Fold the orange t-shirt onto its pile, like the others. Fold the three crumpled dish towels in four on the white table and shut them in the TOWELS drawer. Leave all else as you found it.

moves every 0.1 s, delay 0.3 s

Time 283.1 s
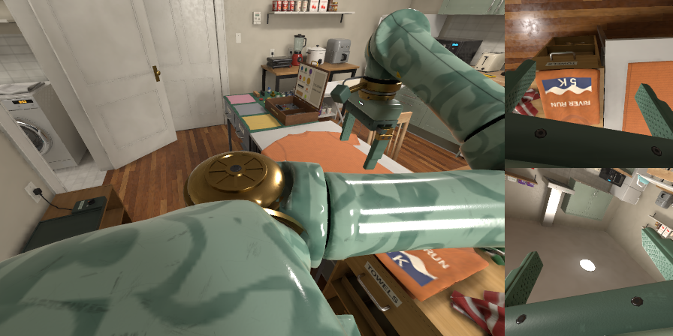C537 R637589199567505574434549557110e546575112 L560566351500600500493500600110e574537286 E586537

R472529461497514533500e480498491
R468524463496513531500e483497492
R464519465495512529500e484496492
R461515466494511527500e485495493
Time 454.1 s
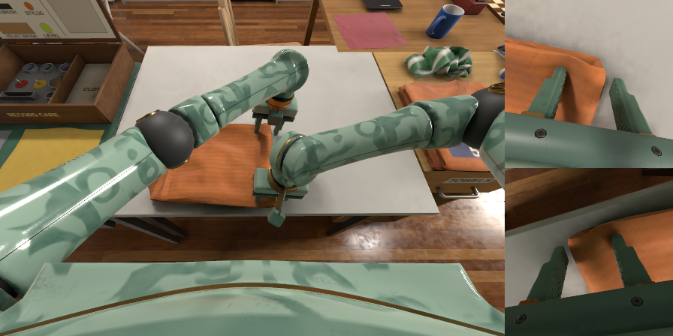C563 R511629292486599500401486503050e589559301 L513629346486599500599514499049e465569299 E500563

hold
R500502500500500499495 L500501500500500500495
R499502500 L500502500
R499502500500500500493 L499502500500500500494
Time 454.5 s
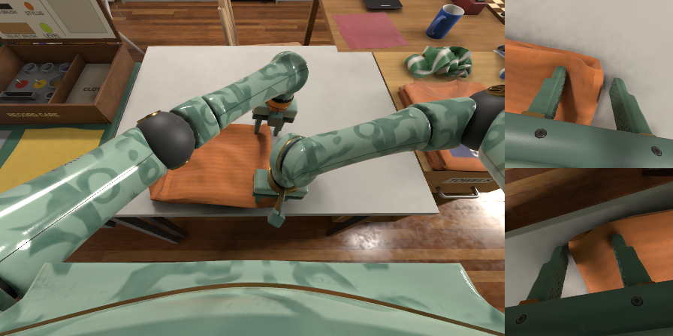C563 R511630292486599500401486503050e589560301 L513630346486599500599514499049e465569299 E500563

R499502500 L498501499
R499502500500500499494 L498502499500500500490
R498502499 L498502500500500499490
R498502499500500499490 L498502500500500499497
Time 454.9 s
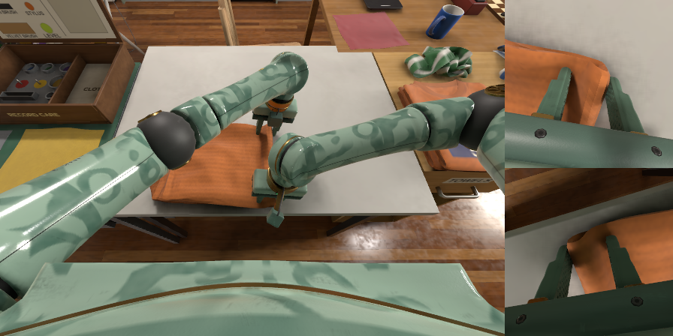C563 R511630293485599500401485503038e589560301 L513630346486599500599514499038e465569299 E500563

R498503500 L498502500
R499503500500500500497 L497503500500500500490
R498502500 L497502500500500500490
R498503500500500499490 L497503500500500500496
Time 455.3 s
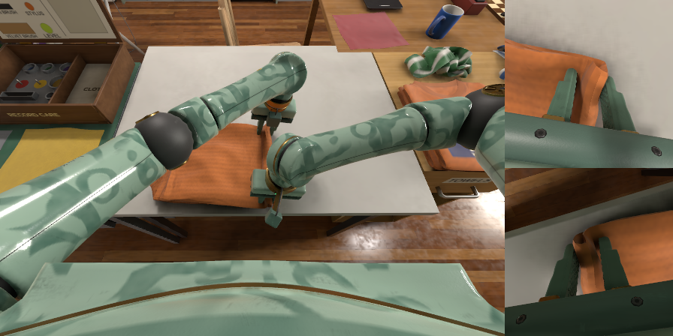C563 R510630293486599500401486503023e588560301 L512630346486599501599514499027e464570299 E500563

R498502500500500499490 L497503500
R498502499500500499487 L497502500499500500492
R497503499 L496502500499499500492
R496503500 L494503500
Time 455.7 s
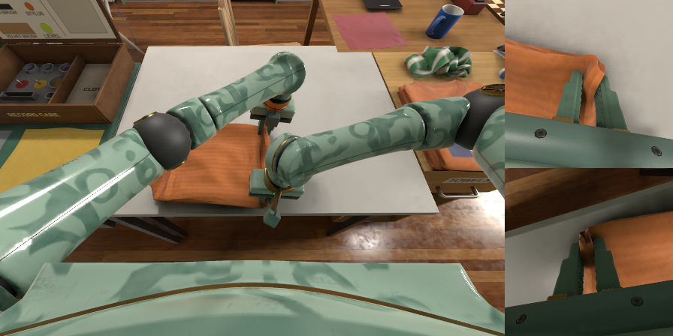C563 R509630293485599500401485503013e587560302 L511630346486599501599514499016e463570299 E500563

R496502500
L496502500
L498502500500500500500
hold
